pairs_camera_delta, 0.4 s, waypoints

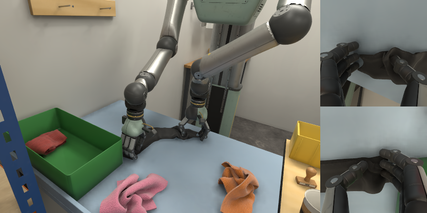R -98 169 748, -7 91 41, -55 31 -78, 22, tips 0 -20 143, 23 19 146, 0 20 146, -23 20 146. L 147 125 869, -5 90 44, -100 -4 -3, 59, tips 0 41 145, 23 -35 146, 0 -35 146, -23 -36 146. Base. Camera 506, 5 -90 -44

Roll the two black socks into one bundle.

R: position x=+0 y=-2 z=-1 rotation rx=+0.3 ry=+0.1 rz=-0.1 grip=+1 thumb thumb_x=+0 thumb_y=-1 thumb_z=+1 index index_x=+0 index_y=+0 index_z=+1 middle middle_x=+0 middle_y=+0 middle_z=+1 ring ring_x=+0 ring_y=-1 ring_z=+1 | L: position x=+0 y=+0 z=+0 rotation rx=+0.1 ry=+0.1 rz=-0.3 grip=-5 thumb thumb_x=+0 thumb_y=-6 thumb_z=+0 index index_x=+0 index_y=+0 index_z=+0 middle middle_x=+0 middle_y=+0 middle_z=+0 ring ring_x=+0 ring_y=+0 ring_z=+0 | base forward=+0 left=+1 turn_left=+0.0
